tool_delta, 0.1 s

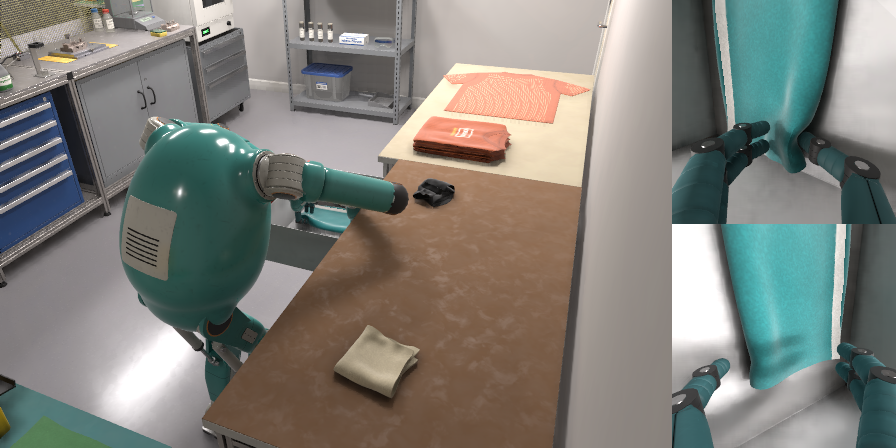R 63 1072 1703, 19 89 42, 36 -46 81, 117, tips 0 -68 144, 12 65 147, -12 65 146. L -142 1078 1785, 19 88 43, -34 47 -81, 31, tips 0 24 146, 12 -23 147, -12 -23 147. Base. Camera 1738, -1 53 85, 100 3 0

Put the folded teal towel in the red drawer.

R499493504499500500509t500491498i500501500m500500500 L500500500t500500500i500500500m500500500 B500500500
